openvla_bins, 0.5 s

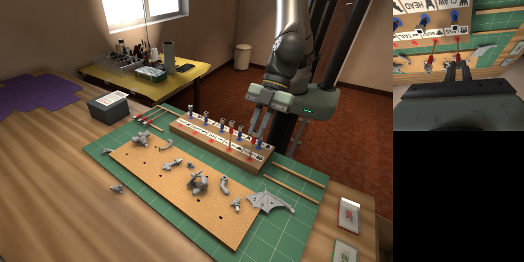R 162 3 562, -31 93 22, 79 38 -49, 13. Base. Camera 491, 0 -79 -61

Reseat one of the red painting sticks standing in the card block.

128 112 115 128 128 128 1 128 128 128
